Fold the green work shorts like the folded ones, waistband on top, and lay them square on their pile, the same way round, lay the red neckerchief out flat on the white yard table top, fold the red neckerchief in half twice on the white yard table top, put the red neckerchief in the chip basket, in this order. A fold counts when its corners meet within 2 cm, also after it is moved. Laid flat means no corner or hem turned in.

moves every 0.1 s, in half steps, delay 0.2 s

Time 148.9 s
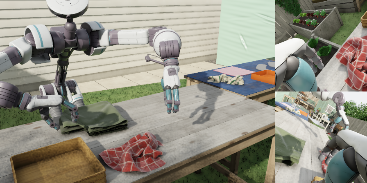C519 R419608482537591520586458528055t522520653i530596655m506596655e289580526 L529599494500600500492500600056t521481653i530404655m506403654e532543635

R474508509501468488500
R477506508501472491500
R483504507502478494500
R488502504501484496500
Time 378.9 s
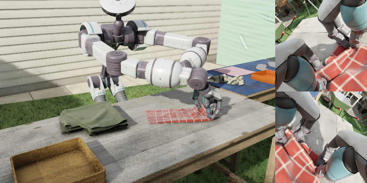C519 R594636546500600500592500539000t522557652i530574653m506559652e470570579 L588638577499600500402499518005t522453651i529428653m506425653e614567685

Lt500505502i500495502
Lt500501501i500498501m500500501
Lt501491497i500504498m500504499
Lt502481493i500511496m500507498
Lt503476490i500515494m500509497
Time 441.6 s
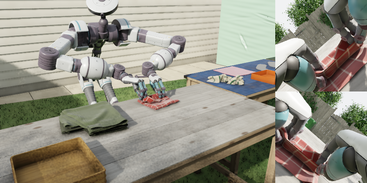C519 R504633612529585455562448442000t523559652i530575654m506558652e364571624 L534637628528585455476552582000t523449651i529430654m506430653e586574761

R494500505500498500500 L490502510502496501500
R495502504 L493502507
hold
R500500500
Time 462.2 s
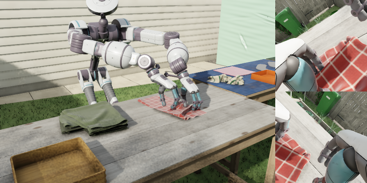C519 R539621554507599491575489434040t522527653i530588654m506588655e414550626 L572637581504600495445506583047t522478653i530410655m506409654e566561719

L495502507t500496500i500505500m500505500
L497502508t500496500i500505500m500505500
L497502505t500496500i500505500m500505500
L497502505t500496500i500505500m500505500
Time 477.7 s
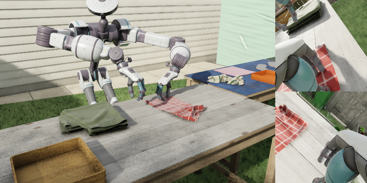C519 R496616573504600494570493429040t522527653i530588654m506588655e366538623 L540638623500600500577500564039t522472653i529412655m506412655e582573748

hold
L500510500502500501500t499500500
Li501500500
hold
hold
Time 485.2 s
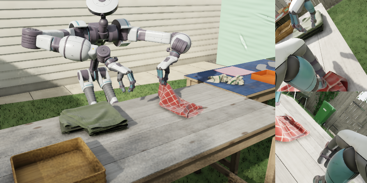C519 R482611591516596478578474443033t522532653i530585654m506585654e340541629 L538614628500600499580500560000t520453654i527433655m504437655e585564752

R467508575475480487500e430544533 L466502530e508498520
R470506577475480487500e436544535 L464502531500502503500e506500519
R475508580475478487500e439546535 L464504531
R481508579473480486500e451542531 L464502531
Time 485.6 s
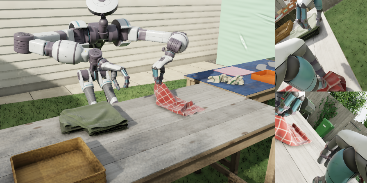C519 R474611605527589465582459459035t521530653i530585655m506586654e324549636 L532614635501600499580500560000t520453654i527433655m504437655e586563756

R487512577473480486500e460546528 L468504528500502500500
R494512574475480487500e471544524 L470504525
R501514572472482488500e480548518 L472504522501502498500
R510518573471482489500e496548509 L472504522504502498500
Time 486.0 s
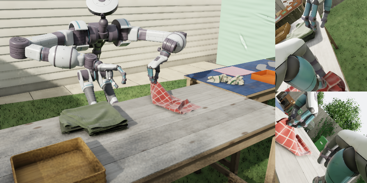C519 R470611620541578453581446480035t522530654i530585655m506586654e314558642 L524615641500600499580501560000t520453654i527433655m504437655e588563760

R516522575469484488500e506550502 L476504520505502496500
R520524575469484488500 L476506520503502495500
R526526577469484488500 L477506518503504495500
R530526575469486488500 L480504515503502495500
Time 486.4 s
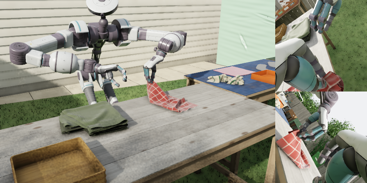C519 R472614635553565445578438501035t522530654i530585655m506586654e312567644 L519616645502600501581498559000t520453654i527433655m504437655e588562761

R532526569469486488500e540558489 L485506511503502495500
R535526561469486488500e543554488 L487508508503502495500
R543526557468488490500e552556485 L490510503503502495500
R549528555470490491500e566562486 L494510498505502493500
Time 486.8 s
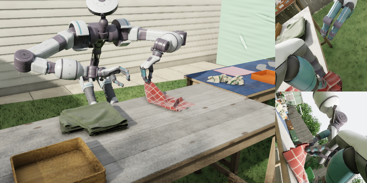C519 R478618649563547438572434523035t522530654i530585655m506586654e318579643 L515617649505600503582494557000t520453654i527433655m504437655e588562760

R556530552468492490500e575566484 L495514497506500495500
R560530550468494490500e578566487 L496516495505500493500
R559528542470496491500e577560491 L496520495505500493500
R555524529474496491500e569546493 L498518496505500493500
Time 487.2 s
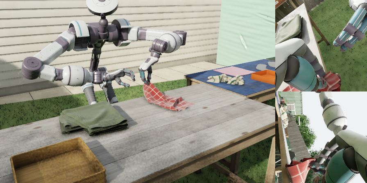C519 R488622660570528434565436542035t522530654i530585655m506586654e330591640 L514619649509599506582489556000t520453654i527433655m504437655e587561757

R543518518480496493500 L497514498503500495500
R532514510486498495500 L497510498
hold
R504504501
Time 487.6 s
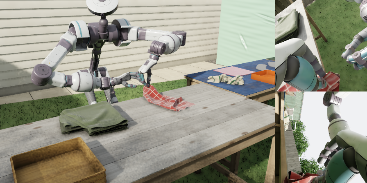C519 R499627667573512433560442555035t522530654i530585655m506586654e344601639 L513623648513599509581484556000t520453654i527433655m504437655e586561753

R500498500
hold
hold
hold
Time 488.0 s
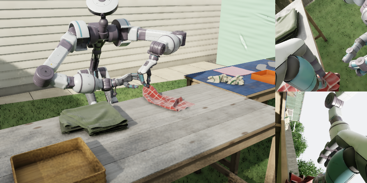C519 R501628667573509432559443557035t522530654i530585655m506586654e347603639 L513623648514599509581484556000t520453654i527433655m504437655e585561753

hold
R506500499502500497500t500503500i500498500m500499500 L500500500503500495500
R511500498505502493500t500502500i500499500m500501500 L502500501507500490500
R518498498507506490500t500508498i500495499m500498499 L500500500512500484500
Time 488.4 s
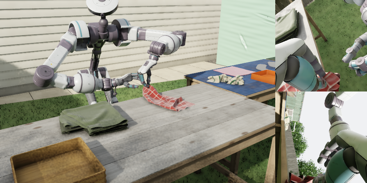C519 R501627667573509432559443556035t522530654i530585655m506586654e347603639 L513623648514599509581483556000t520453654i527433655m504437655e585561753

R522496496508508486500t500502500i500499500m500499500 L501502498514500480500
R524498497509508484500t500501500m500500501e537532507 L501500498515500479500e484470457
R524498497510506485500t500507499i500496499m500498500 L503502500514500480500
R526496499510506485500t500499500i500499500m500499500 L503500500514500480500
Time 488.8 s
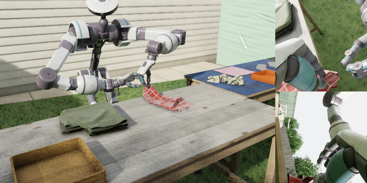C519 R505627666571507430556435551028t522535653i530582654m506585654e351607640 L514623649525595517579470554000t520453654i527433655m504437655e584558748

R525498496510508485500t500501500 L502502501515500479500
R524498497509508484500t500496501i500502501m500498500 L500502500514500480500
R520498497508506489500 L500502500512500484500
R514498500507504490500t500498500 L502502501509500487500
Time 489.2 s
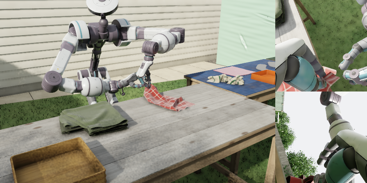C519 R510626666568505427552426544026t522536653i530581654m506584654e358613641 L515623649538589526573454550000t520453654i527434655m504438654e580554739

R511498498505504493500 L502498501507500490500
hold
hold
hold
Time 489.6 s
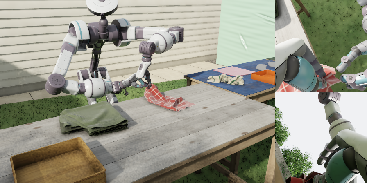C519 R512626665566504425548421539028t521534653i530582655m506582654e362618643 L516623650545584531569445547000t520453654i527434654m504439654e577551734

hold
hold
hold
R502500497
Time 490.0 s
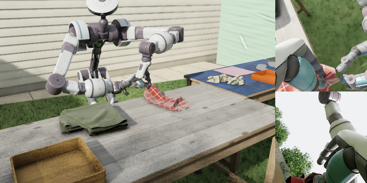C519 R512626665566504425548421539028t521534653i530582655m506582654e363619644 L516623650545584531569445547000t520453654i527434654m504439654e577551733

R506500495
R510500490
R511502488e512494494
R512502486
R512502486
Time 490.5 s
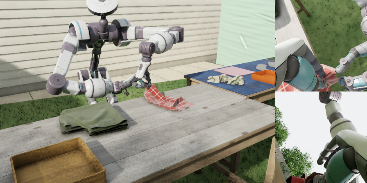C519 R514626664566504425548421539028t521534653i530582655m506582654e363618643 L516623650545584531569445547000t520453654i527434654m504439654e577551733

R512502486
R510502490
R507502493
R506500495
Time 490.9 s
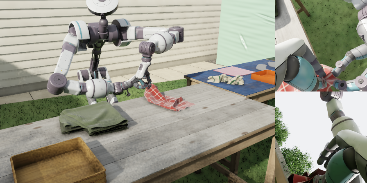C519 R516626661566503425548422539028t521534653i530582655m506582654e365618642 L516623649545584531569445547000t520453654i527434654m504439654e577551733

hold
hold
hold
R498502499t500501500i500498500m500499500
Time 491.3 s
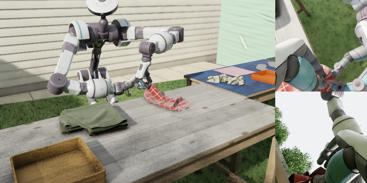C519 R517626660566504425548421539028t521534653i530582655m506582654e366618642 L516623649545584531569445547000t520453654i527434654m504439654e577551733

Rt500504500i500494500m500496500
R498504499
Rt500504500i500494500m500496500
R498502499t500504500i500494500m500496500
R498502499i500494500m500496500
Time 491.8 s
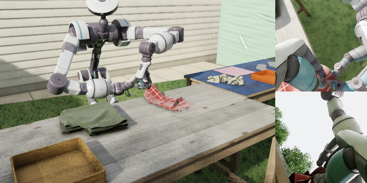C519 R517627660566504425548421539020t522537653i530577655m506579654e366618642 L516623649545584531569445547000t520453654i527434654m504439654e577551733

Rt500504500i500494499m500496500
R498502499t500504500i500494499m500496500
Rt500504500i500494500m500496500
Rt500504500m500495500
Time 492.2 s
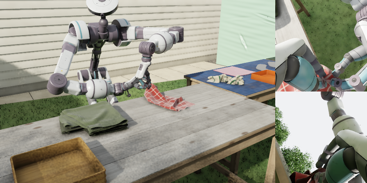C519 R517627660566504425548421539010t522541653i530570654m506574654e365618642 L516623650545584531569445547000t520453654i527434654m504439654e577551733

Rt499504500i500495500m500495500
Rt499504500i500495499m500495500
Rt500505500m500495500
Rt500506500m500495500
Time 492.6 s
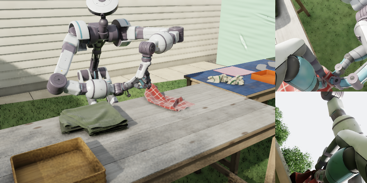C519 R516628660566504425548421539001t522545653i530564655m506569655e365618642 L516623649545584531569445547000t520453654i527434654m504439654e577551733

Rt500507500m500495500
Rt500504499i500498500m500498499
Rt502516495i499490497m500494497
Rt503527490i499482493m501490495
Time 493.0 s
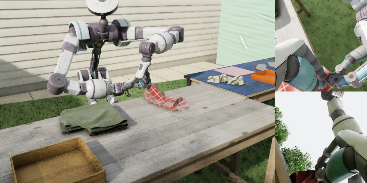C519 R516627660566504425548421539000t521546655i530564655m506565656e365618642 L516623649545584531569445547000t520453654i527434654m504439654e577551733

Rt504535485i498477490m501487494
Ri498478490
hold
hold
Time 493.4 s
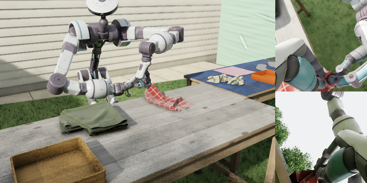C519 R516627660566504425548422539000t520550654i531560654m506565655e365618642 L516623649545584531569445547000t520453654i527433655m504439654e577551733

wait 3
Lt504471488i502518492m502507496
Lt503487494i502505497m501496499
Lt501505499i502490500m501484501
Lt500513500i500486500m501486500
Lt500516501i500486500m501483501
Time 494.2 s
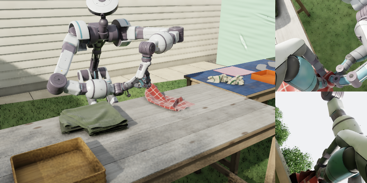C519 R516627660566504425548422539000t520550653i531561654m506564655e365618642 L516623649545584531569445547000t521452653i530432655m505436653e577551733

Lt500511501i500492500m500492501
Lt500503500i500498500
hold
Li500501500
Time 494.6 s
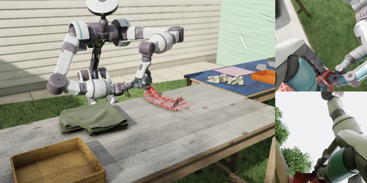C519 R516628660566504425548422539000t519550653i531561654m506563655e365618642 L516623650545584531569445547027t521466653i530417655m506418655e577551733

hold
hold
hold
L500498497
